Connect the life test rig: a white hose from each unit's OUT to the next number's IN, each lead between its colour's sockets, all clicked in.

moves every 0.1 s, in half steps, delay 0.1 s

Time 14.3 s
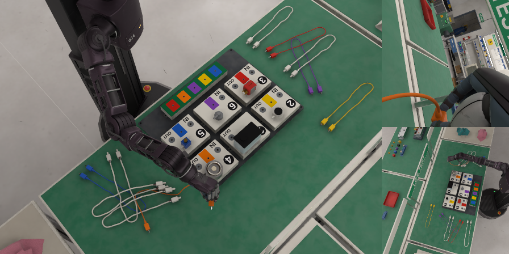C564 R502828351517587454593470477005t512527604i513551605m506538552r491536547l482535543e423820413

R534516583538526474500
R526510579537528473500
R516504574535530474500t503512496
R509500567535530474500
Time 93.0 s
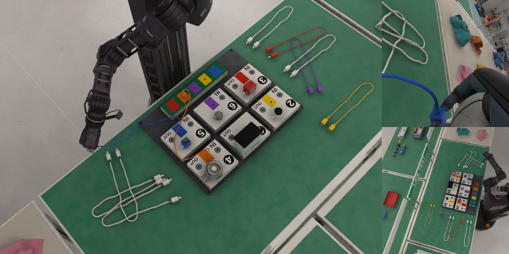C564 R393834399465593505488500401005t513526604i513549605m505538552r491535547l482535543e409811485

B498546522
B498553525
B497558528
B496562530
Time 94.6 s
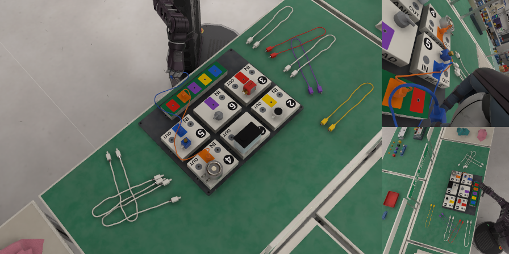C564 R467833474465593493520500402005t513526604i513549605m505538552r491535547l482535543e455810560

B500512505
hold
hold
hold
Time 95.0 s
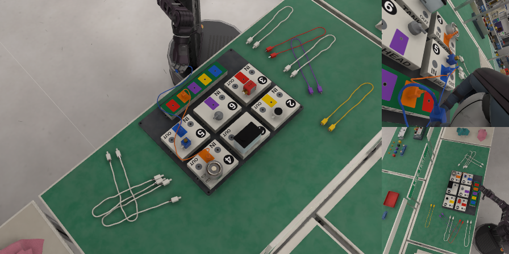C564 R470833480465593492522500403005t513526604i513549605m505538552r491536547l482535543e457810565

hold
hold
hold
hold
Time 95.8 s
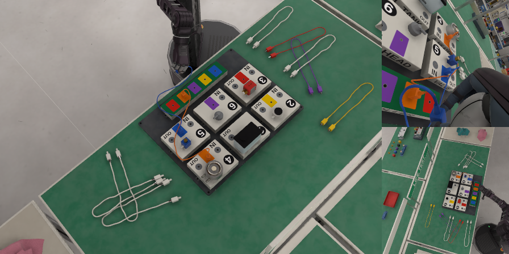C564 R471833480469595493522500403005t513526604i513550605m505538552r491536547l482535543e456810565

R554498524510500447500e492494510
R565498529512500443500e495498513
R573500533512500443500e500506517
R574500535512500443500e511524519
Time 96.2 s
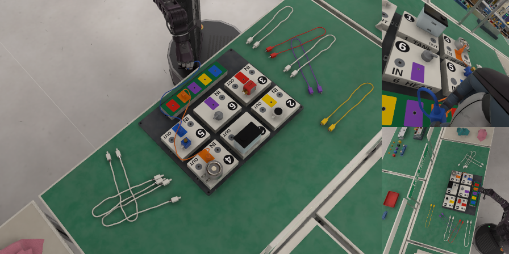C564 R485833486511599503522500402005t513526604i513550605m505538552r491536547l482535543e453808569

R573508533511500442500
R565540529511500442500
R557574524510500447500
R542586520509500456500
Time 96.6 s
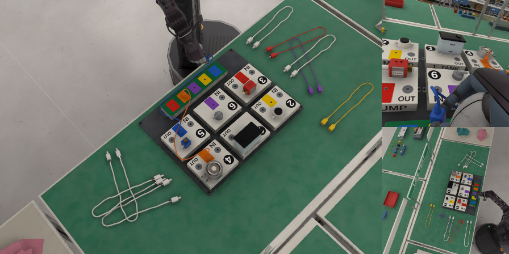C564 R500838493551586511522500402005t513526604i513550605m505538552r491536547l482535543e461820575

R525576512506500467500
R512546507505500482500
R505516504
hold
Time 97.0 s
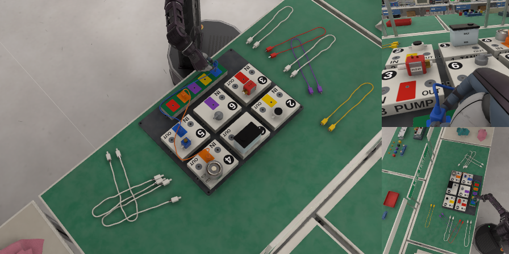C564 R505851495567573515522500402005t513526604i513550605m505538552r491536547l482535543e467825577

hold
Rt500512497
hold
R503500501497500502500
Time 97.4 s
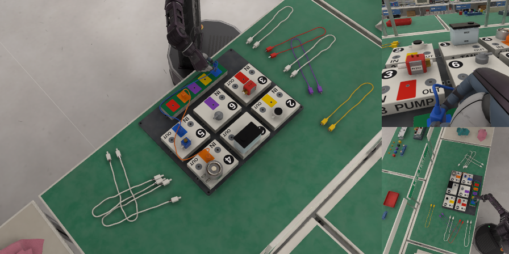C564 R505851495567573515522500402005t513526604i513550605m505538552r491536547l482535543e467825577

R502504499492500503500
R502510499492500503500i502487495
R500512500
R501512502
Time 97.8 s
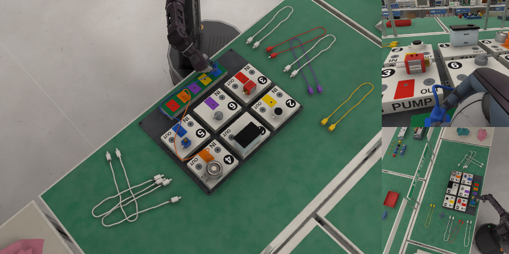C564 R505853494565575512522497402005t512526604i513549605m505538552r491536547l482535543e468826578

R502510503
R502508503
R502508503
R503508501
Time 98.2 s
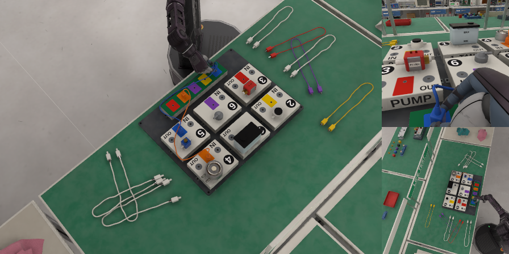C564 R505855494566575512522496402005t513526604i513549605m505538552r491536547l482535543e468826578

R503506501
hold
hold
Rt501517494i503483493
Rt501518494
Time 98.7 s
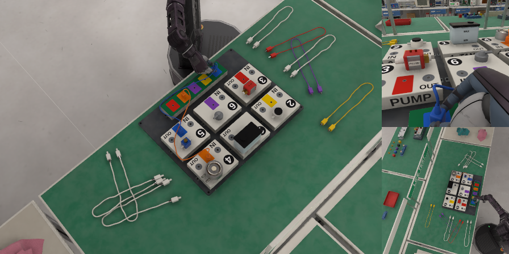C564 R505855494566575512522496402005t513526604i513549605m505538552r491536547l482535543e469827578

R504506502i503482493
R504510502
R504512502
R504512502
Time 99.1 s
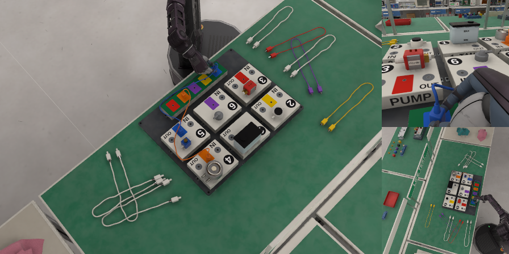C564 R505856494566574512522496402005t514526604i513549605m505538552r491536547l482535543e469827578

R504514502
R502516503
R503516505
hold
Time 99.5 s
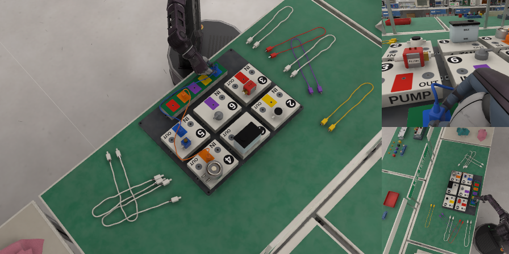C564 R505857494566574512522496402005t515526604i514549605m505538552r491536547l482535543e469827578

hold
R504504502t499516495i503484494m500499501
R503498501500500500500t498508497i501493497m500501503r500500501l501499503
Rt498499500i499504500m500499507r500498506l501498506
R501496502t497496500i497508500m500500507r500498507l500499505
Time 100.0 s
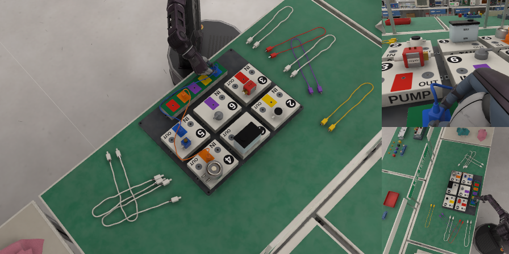C564 R505857494566574512522496402005t515526604i516549606m505538553r491536547l482535543e469827578

R486484500t497496500i498509500m500499504
R468468495m500500502r500500504l500500501
R451448492i499502500m500500502r500500502l500500501
R444430492499498503500t501500500
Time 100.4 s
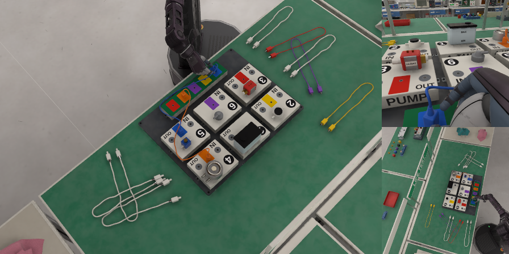C564 R500852493566574512522496402013t512521604i513558605m505537560r491534555l482533548e465824577

R463416496496490519500i500499500l500500501
R490414499495484535500m500500501
R506442501491478544500
R510476501491478544500
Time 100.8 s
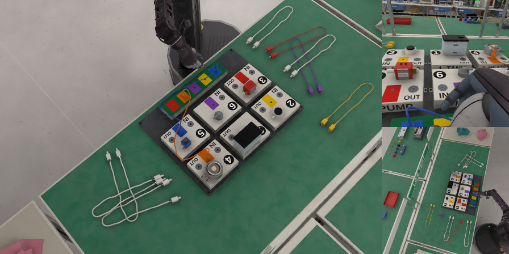C564 R493836492551585514530497405013t513521604i512557605m506537561r491534556l482533549e455812572

R507494500495486528500m500499501
R504500502498494511500
hold
hold
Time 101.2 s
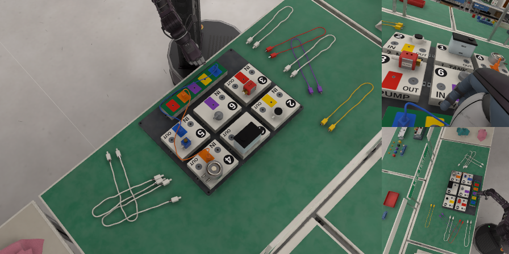C564 R493835492534593514539500408013t513521604i512557605m506536562r491534556l482533549e454809570

B501499501
B505494509
B514484525
B524474542
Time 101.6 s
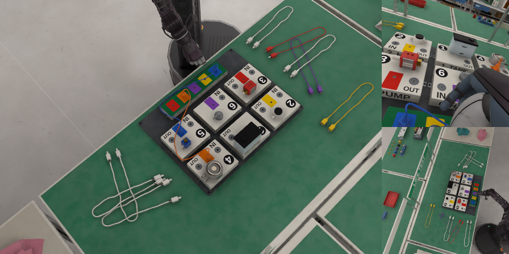C564 R496835491534593515541499409013t513521604i512557605m506536562r491534556l482533549e458810566

B533465556
B539460564
B540459566
B538462563
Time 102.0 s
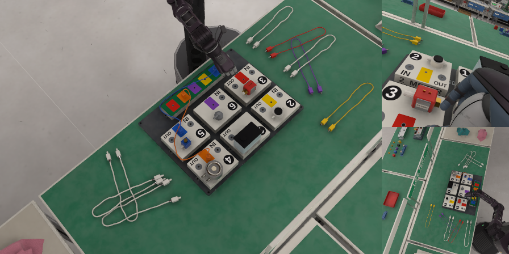C564 R529835477531593520553500415013t513521604i512557605m506536562r491534556l482533549e477810547

B532467555
B524475541
B514485524
hold
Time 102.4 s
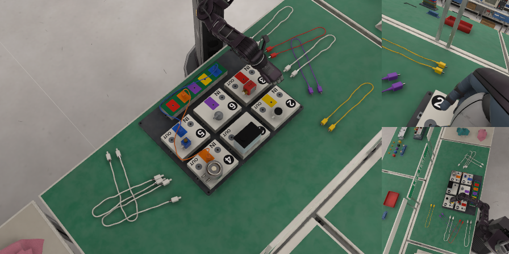C564 R568835468527593525567500425013t513521604i512557605m506536562r491534556l482533549e504809530

hold
hold
hold
hold
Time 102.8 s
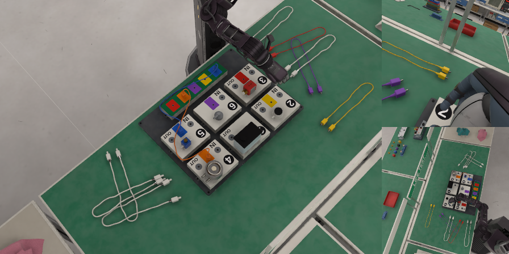C564 R569835468528593525567500426013t513521604i512557605m506536562r491534556l482533549e506809528

hold
hold
hold
R514498495491500511500
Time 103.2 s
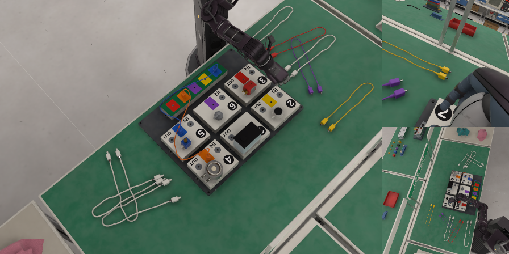C564 R570835468527593525568500426013t513521604i512557605m506536562r491534556l482533549e507810528

R532498486480500523500
R554498476472500533500
R569498466466500540500
R582498457463500542500
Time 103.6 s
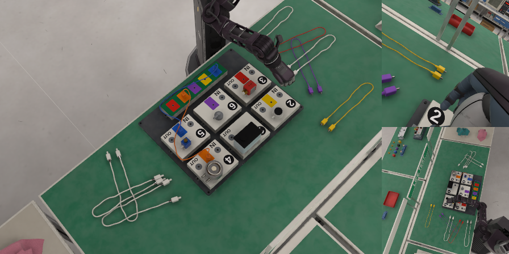C564 R577835463510599510568501426013t513521604i512557605m506536562r491534556l482533549e512806519

R590500451462500540500
R595500448460500541500t499500500
R593504449463500542500
R591526453465500541500
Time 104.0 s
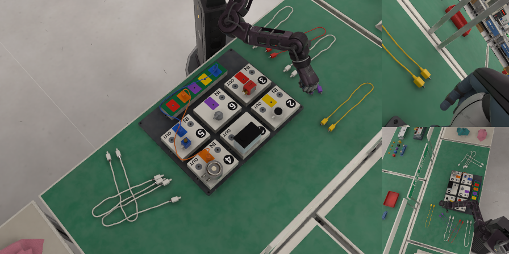C564 R596835452480596482568500426012t513522604i512557605m506536562r491534556l482533549e531801504

R584554456464500539500
R571574462466500535500
R556584469469500533500
R540584478474500530500
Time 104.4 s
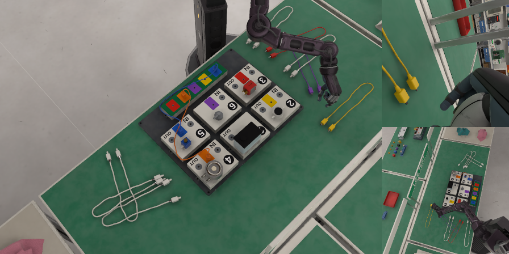C564 R612847442455580460567500426012t512522604i512557605m506536562r491534556l482533549e556799499

R526572485480500521500
R514548495489498512500
R506520501496498505500
hold
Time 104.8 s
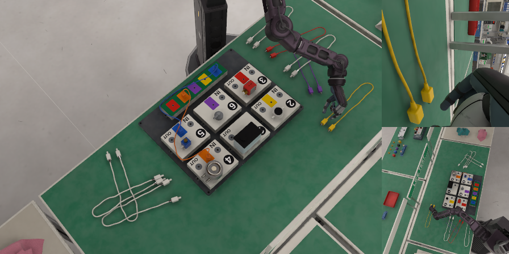C564 R617859438445567450567500426012t512522604i512557605m506536562r491534556l482533549e567804503

R498502504
hold
hold
hold
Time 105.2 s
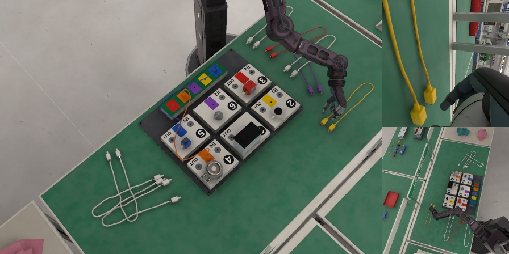C564 R616860438445567450567500426012t512522604i512557605m506536562r491534556l482533549e567804503

R499498506
hold
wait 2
R492516496502500499500
R489532491502500496500
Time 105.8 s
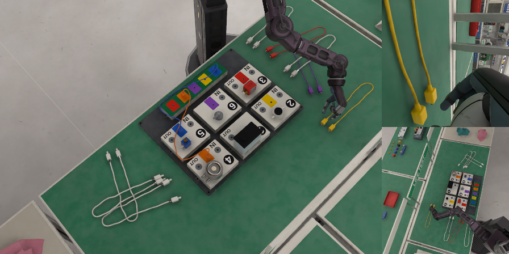C564 R616860439445567450568500426012t512522604i512557605m506536562r491534556l482533549e566804503

R490536492
R496528498
R499518503
hold
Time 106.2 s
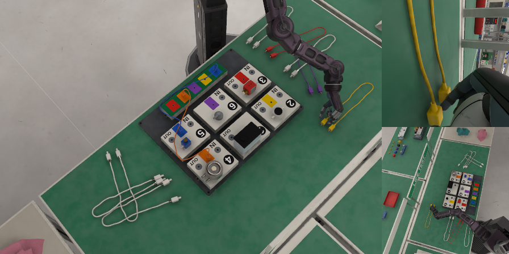C564 R615867437446569451567500426012t512522604i512557605m506536562r491534556l482533549e568807505

R499500503
hold
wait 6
Rt500505500i500495500
hold
